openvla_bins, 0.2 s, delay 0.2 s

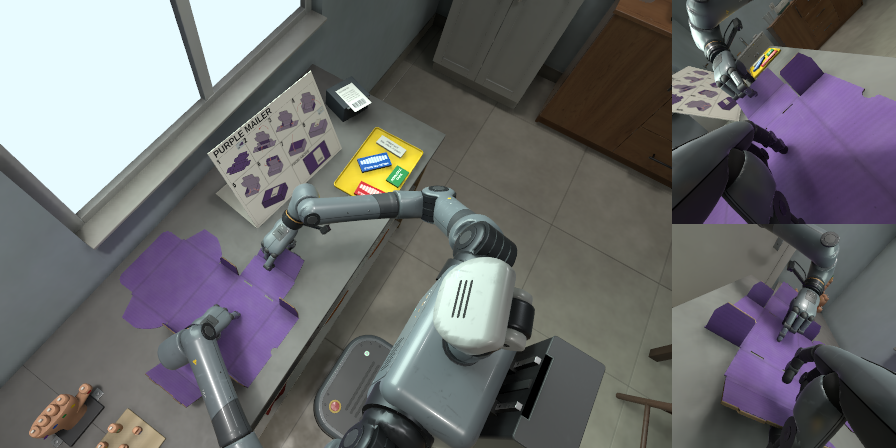R -171 101 1261, -15 51 85, -70 55 -46, 32, tips 17 13 110, 27 79 111, 6 44 75, -13 40 67. L -317 290 1190, -13 36 92, -55 75 -37, 64, tips 17 10 122, 28 -97 126, 6 -44 75, -13 -40 67. Camera 1232, 6 -44 -90

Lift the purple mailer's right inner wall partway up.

117 134 100 128 128 128 85 128 128 128 128 128 128 128 128 128 128 128 128 128 128 128 128 128 128 131 128 128 128 128 128 128 128 128 128 128 128 128
